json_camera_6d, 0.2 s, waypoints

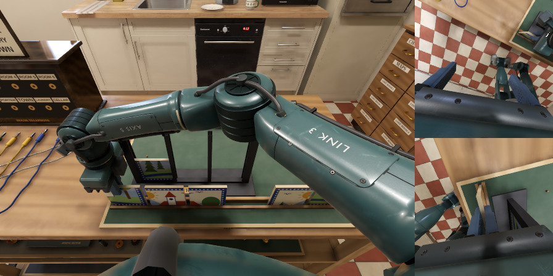R -234 130 520, 0 71 71, 0 -71 71, 8. L -420 56 238, 0 71 71, 98 -14 14, 110. Base. Head -11 45. Camera 1343, 0 -71 -71
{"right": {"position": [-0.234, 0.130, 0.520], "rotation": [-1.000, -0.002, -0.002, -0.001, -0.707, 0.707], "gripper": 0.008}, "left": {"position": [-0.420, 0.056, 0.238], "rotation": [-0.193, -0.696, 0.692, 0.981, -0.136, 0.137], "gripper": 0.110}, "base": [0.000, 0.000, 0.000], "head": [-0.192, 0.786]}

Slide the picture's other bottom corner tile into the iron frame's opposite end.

{"right": {"position": [-0.233, 0.092, 0.481], "rotation": [-1.000, -0.003, 0.002, 0.004, -0.712, 0.703], "gripper": 0.000}, "left": {"position": [-0.420, 0.056, 0.238], "rotation": [-0.193, -0.695, 0.692, 0.981, -0.136, 0.137], "gripper": 0.110}, "base": [0.000, 0.000, 0.000], "head": [-0.190, 0.786]}
